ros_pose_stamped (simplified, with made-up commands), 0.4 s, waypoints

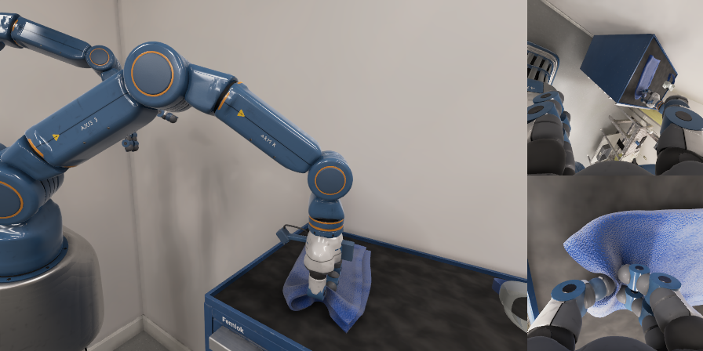R 332 -647 999, 8 1 -100, 99 15 8, 2, tips 0 -12 111, 15 13 113, -15 12 114. L 339 -117 1261, 23 -53 -82, 50 -66 56, 115, tips 0 72 116, 15 -71 117, -15 -71 117. Camera -103 -807 1305, 81 55 -21, 57 -82 2
right_pose: {position: {x: 0.3321, y: -0.6471, z: 0.9986}, orientation: {x: 0.651, y: 0.758, z: 0.030, w: 0.024}}
right_gripper: {position: 0.0017}
right_thumb: {thumb_x: 0.0000, thumb_y: -0.0120, thumb_z: 0.1108}
right_index: {index_x: 0.0151, index_y: 0.0126, index_z: 0.1134}
right_middle: {middle_x: -0.0150, middle_y: 0.0121, middle_z: 0.1139}
left_pose: {position: {x: 0.3392, y: -0.1171, z: 1.2611}, orientation: {x: 0.911, y: 0.283, z: 0.032, w: 0.299}}
left_gripper: {position: 0.1146}
left_thumb: {thumb_x: 0.0000, thumb_y: 0.0720, thumb_z: 0.1156}
left_index: {index_x: 0.0152, index_y: -0.0706, index_z: 0.1173}
left_middle: {middle_x: -0.0152, middle_y: -0.0706, middle_z: 0.1173}

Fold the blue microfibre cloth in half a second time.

right_pose: {position: {x: 0.3597, y: -0.6426, z: 1.0319}, orientation: {x: 0.651, y: 0.758, z: 0.030, w: 0.024}}
right_gripper: {position: 0.0000}
right_thumb: {thumb_x: 0.0000, thumb_y: -0.0050, thumb_z: 0.1068}
right_index: {index_x: 0.0150, index_y: 0.0067, index_z: 0.1104}
right_middle: {middle_x: -0.0150, middle_y: 0.0052, middle_z: 0.1098}
left_pose: {position: {x: 0.3392, y: -0.1169, z: 1.2612}, orientation: {x: 0.911, y: 0.283, z: 0.032, w: 0.299}}
